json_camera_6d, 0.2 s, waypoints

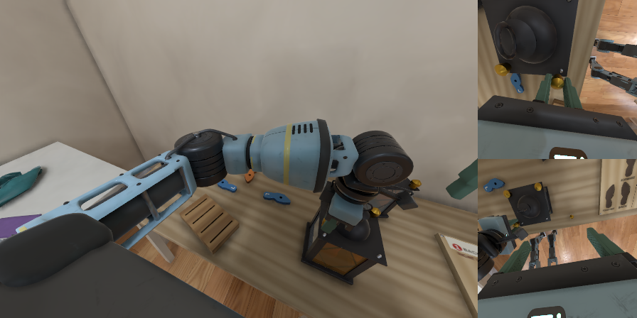R 381 60 219, 0 76 65, 92 25 -30, 110. L 223 157 398, -1 76 65, -56 53 -64, 24. Base. Head 23 40. Camera 592, 0 -76 -65
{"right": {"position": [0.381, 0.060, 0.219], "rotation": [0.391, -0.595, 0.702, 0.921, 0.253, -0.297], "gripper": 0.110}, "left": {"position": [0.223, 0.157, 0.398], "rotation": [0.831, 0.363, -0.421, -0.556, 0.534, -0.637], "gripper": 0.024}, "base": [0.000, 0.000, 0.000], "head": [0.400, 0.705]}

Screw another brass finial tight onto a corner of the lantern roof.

{"right": {"position": [0.380, 0.060, 0.219], "rotation": [0.391, -0.597, 0.701, 0.921, 0.253, -0.298], "gripper": 0.110}, "left": {"position": [0.224, 0.169, 0.398], "rotation": [0.829, 0.367, -0.422, -0.559, 0.533, -0.635], "gripper": 0.000}, "base": [0.000, 0.000, 0.000], "head": [0.393, 0.698]}
